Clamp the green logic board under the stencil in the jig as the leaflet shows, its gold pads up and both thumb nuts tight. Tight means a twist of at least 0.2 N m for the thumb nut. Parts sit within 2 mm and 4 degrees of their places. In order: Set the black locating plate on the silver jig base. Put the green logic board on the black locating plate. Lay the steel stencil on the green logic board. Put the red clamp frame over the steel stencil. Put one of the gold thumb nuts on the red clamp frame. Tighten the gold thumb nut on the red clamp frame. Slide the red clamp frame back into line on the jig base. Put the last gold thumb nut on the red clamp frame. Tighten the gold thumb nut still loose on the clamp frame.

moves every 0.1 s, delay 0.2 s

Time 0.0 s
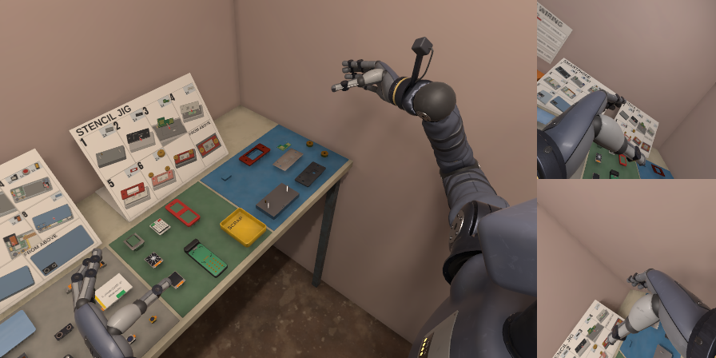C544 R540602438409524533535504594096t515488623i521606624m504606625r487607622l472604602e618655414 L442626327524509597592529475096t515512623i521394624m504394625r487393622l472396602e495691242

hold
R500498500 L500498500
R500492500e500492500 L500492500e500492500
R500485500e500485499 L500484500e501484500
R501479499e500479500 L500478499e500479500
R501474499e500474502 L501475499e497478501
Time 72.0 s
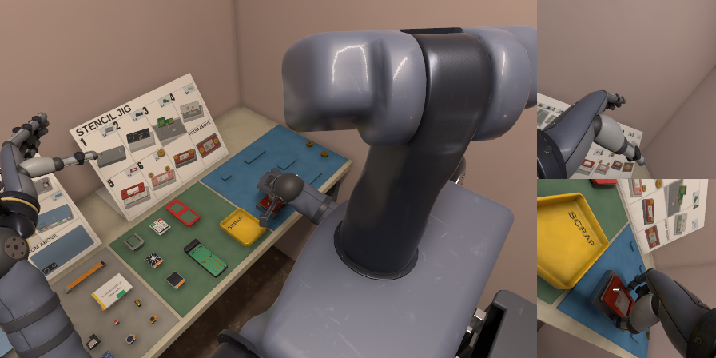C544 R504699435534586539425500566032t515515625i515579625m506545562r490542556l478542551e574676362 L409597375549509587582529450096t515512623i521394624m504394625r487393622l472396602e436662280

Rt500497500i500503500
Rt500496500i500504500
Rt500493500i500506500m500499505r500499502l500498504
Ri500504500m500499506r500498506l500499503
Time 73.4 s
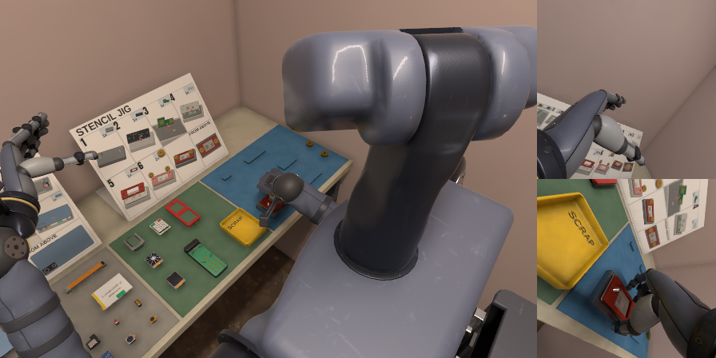C544 R504699435534586539425500566044t515506625i515587626m506543574r490541565l479540558e574676362 L409597375549509587582529450096t515512623i521394624m504394625r487393622l472396602e436662280

R500481500
R500480500
R500487500
hold
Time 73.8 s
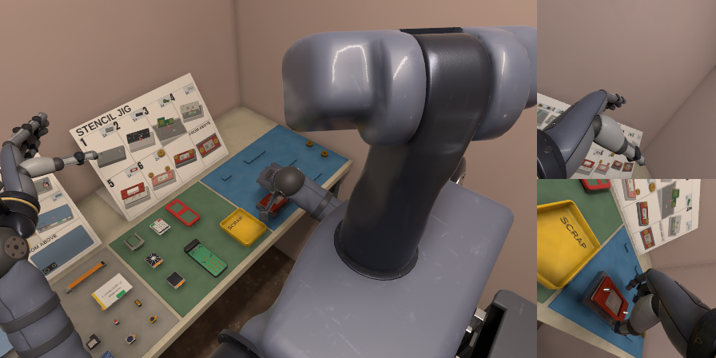C544 R504693435533586539425500566044t515506625i515587626m506543574r490541566l479539559e573676363 L409597375549509587582529450096t515512623i521394624m504394625r487393622l472396602e436662280

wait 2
Ri500501500m500500501
Rt500496500i502506500m499501511
Rt500489500i505512500m498513533
Rt500484499i506513500m499544547
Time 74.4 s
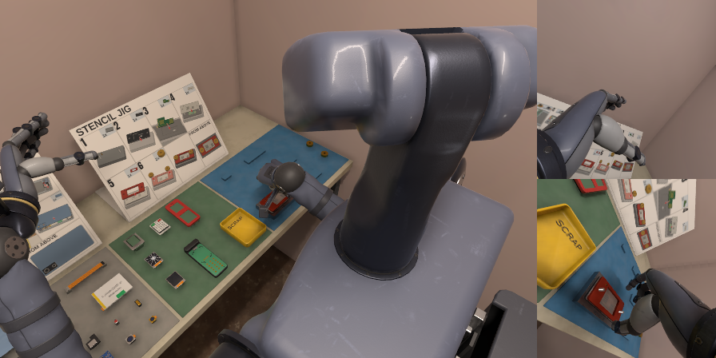C544 R504690435533586539425500566045t515506625i515588626m506543575r490541566l479539560e572676364 L409597375549509587582529450096t515512623i521394624m504394625r487393622l472396602e436662280

Rt500486498i506512499m501557537
Rm502547515
Ri502503499m501525501
hold
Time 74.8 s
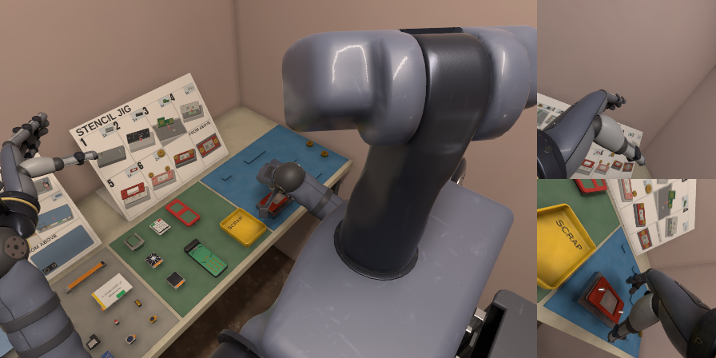C544 R504690435534586539425500566093t515489623i522604625m505591626r490541566l479539560e572676364 L409597375549509587582529450096t515512623i521394624m504394625r487393622l472396602e436662280

Rm500503500
hold
R501500501t500508501i500497500m500496500
R507500508499500501500t500516502i500488501m500488500
R514500517497500503500t500515501m500488500
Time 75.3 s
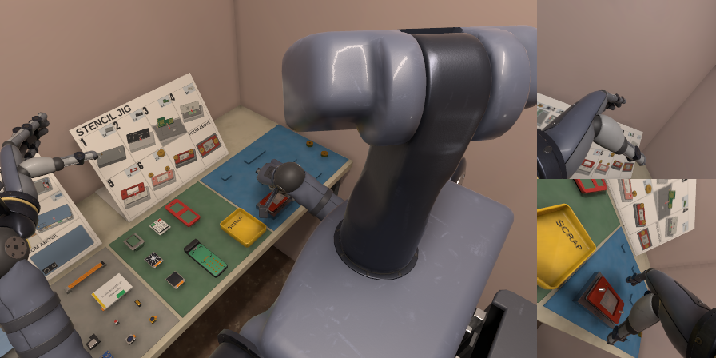C544 R504690435533586539425500566096t515488623i523604625m506606625r490541566l479539560e572676364 L409597375549509587582529450096t515512623i521394624m504394625r487393622l472396602e436662280

R523500529495499504500t500512500m500488500
R530500538493498505500t500511500i500493499m500488500
R533499542493498506500t500513500i500491499m500488500
R533498542493499507500t500513500i500490500m500488500
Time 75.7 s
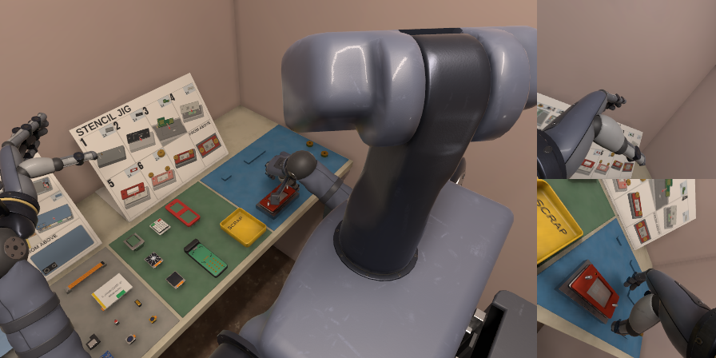C544 R512691444529589534424500565071t515506625i523592626m506591625r490541566l479539560e576674368 L409597375549509587582529450096t515512623i521394624m504394625r487393622l472396602e436662280

R533498542493499506500t500509500i500489500m500488500
R533499542493499506500t500502500i500489500m500495500
R532499542493498506500t500502500i500495500m500495500
R532500542493498506500t500499500m500499500e507484525
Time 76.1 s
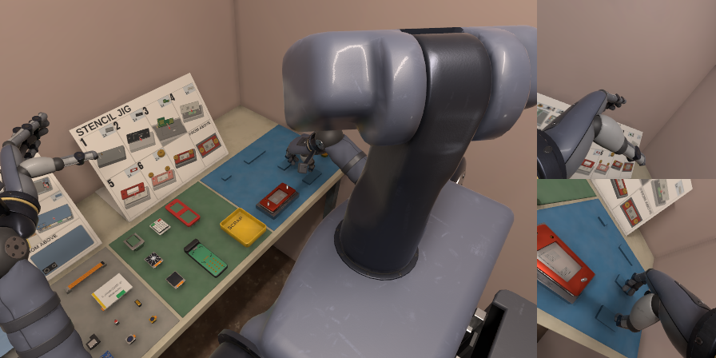C544 R526690463520595524423500563042t515520625i523578626m506576625r490541566l479539560e585667379 L409597375549509587582529450096t515512623i521394624m504394625r487393622l472396602e436662280

R533501541493499506500t500505499i500498499m500496499r500500499l500500499e502484526
R531503540494499506500t500501500i500498500m500499500r500499500l501500500
R524505532497499503500t500505499i500496499m500497499r500500499l500500499
R517507520499500501500t500501500i501500500m501500500r500500501l500500501
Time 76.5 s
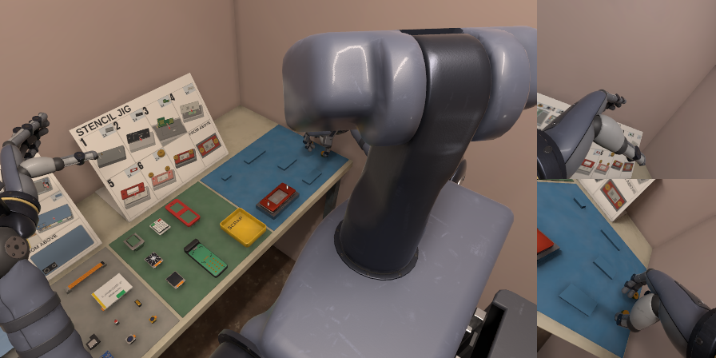C544 R541691481511599513421500561037t515522624i523573625m506572625r490541566l478539559e589660390 L409597375549509587582529450096t515512623i521394624m504394625r487393622l472396602e436662280

R510506511t500499500
R504503505i500501501m500501501
R501502502
hold
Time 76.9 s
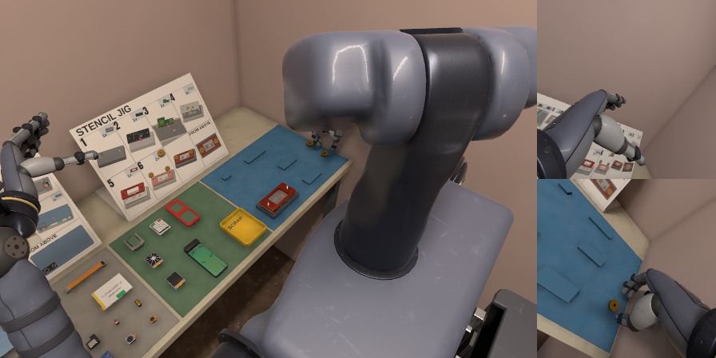C544 R547694490508599511421500561035t515522624i524573625m507572625r490540566l478539560e588655397 L409597375549509587582529450096t515512623i521394624m504394625r487393622l472396602e436662280

hold
hold
R500511499
R500521499
R500520500
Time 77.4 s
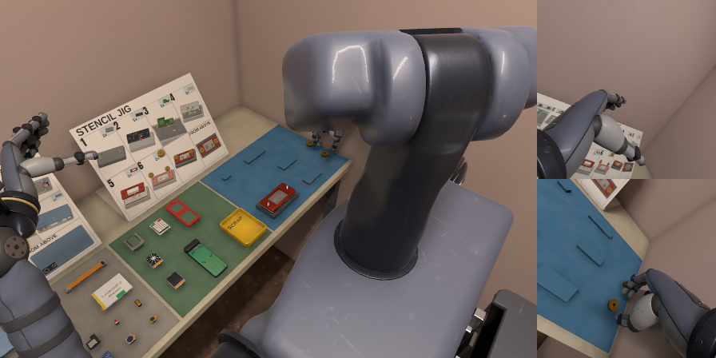C544 R547694490508599511421500561036t515521624i524572626m506572626r490540567l478539560e588655397 L409597375549509587582529450096t515512623i521394624m504394625r487393622l472396602e436662280

R500514500
R500509499
R500504499
R500501500
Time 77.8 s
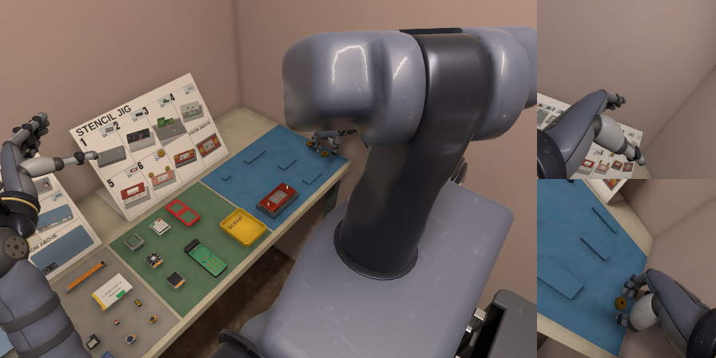C544 R547702490508599511421500561036t515521624i524572626m506572626r490540567l478539560e586657396 L409597375549509587582529450096t515512623i521394624m504394625r487393622l472396602e436662280

R500501500
hold
Rt500504500i500495500m500495500
Rt500511500i500494500m500489500
Ri500493499m500494499
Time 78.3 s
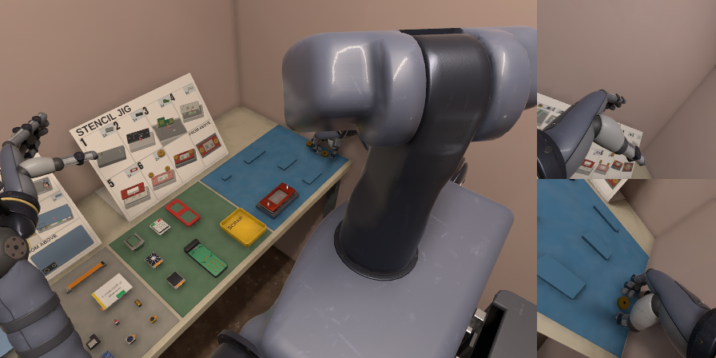C544 R547703490508599511421500561036t515521624i524572626m506572626r490540567l478539560e586657396 L409597375549509587582529450096t515512623i521394624m504394625r487393622l472396602e436662280

Rt500504500i500493499m500494499
Ri500498500m500498500
Rt500504499i500498500m500495499r500500499l501500499
Rt501510497i499497499m500494498r500500497l501500497
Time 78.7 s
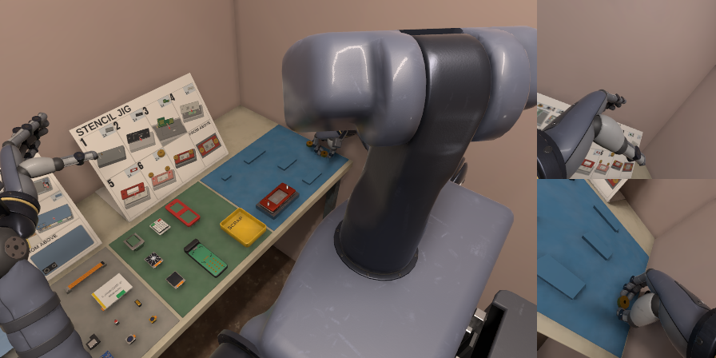C544 R547703490508599511421500561021t515529625i524565625m506564625r490540567l478539560e586657396 L409597375549509587582529450096t515512623i521394624m504394625r487393622l472396602e436662280

Rt501513496i499496498m500494497
Rr500500497l501500497
Ri500493499m500493498r500500497l501500497
Rr500500497
